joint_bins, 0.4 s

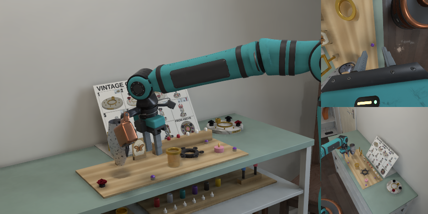R joints -47 0 104 -7 79 -59, 475 403 921, 4 -12 -99, -95 -30 0, 43. Camera -759 833 1424, 90 -34 -27, -36 -93 -4

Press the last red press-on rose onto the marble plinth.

104 157 99 130 140 187 100
